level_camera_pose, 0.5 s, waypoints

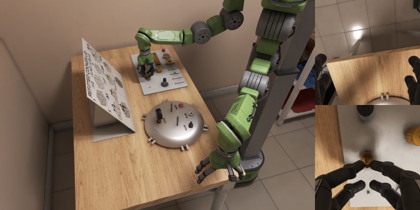R -92 904 1137, 0 100 0, 97 0 26, 7, tips 18 -12 145, 18 11 144, -18 10 144, -18 -11 144. L 195 792 419, 0 100 1, -100 0 -7, 126, tips 18 74 147, 18 -74 147, -18 -74 147, -18 74 147. Base. Camera 1730, -2 72 70, 100 3 0
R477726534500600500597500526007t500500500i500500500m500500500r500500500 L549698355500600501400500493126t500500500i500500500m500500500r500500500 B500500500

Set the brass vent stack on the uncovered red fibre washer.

R477726534500600500597500525017t500495501i500505503m500495502r500504502
